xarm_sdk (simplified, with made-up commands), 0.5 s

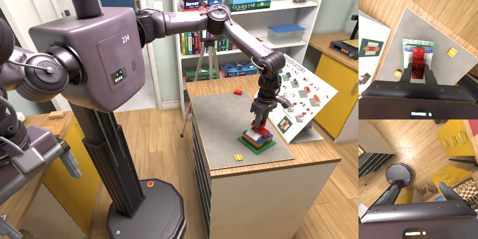R 284 -419 1248, 0 0 -100, 0 -100 0, 110. L 569 299 947, 0 0 -100, -53 -85 0, 31. Base. Camera 595 -483 1557, -39 68 -62, 90 44 -8
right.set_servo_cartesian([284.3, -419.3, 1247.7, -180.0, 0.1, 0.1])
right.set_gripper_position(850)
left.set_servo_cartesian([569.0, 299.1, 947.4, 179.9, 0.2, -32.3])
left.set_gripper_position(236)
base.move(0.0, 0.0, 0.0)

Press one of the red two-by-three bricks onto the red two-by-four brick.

right.set_servo_cartesian([283.8, -418.5, 1248.0, -180.0, 0.0, 0.1])
left.set_servo_cartesian([567.7, 300.2, 947.1, 179.8, 0.1, -32.1])
left.set_gripper_position(128)
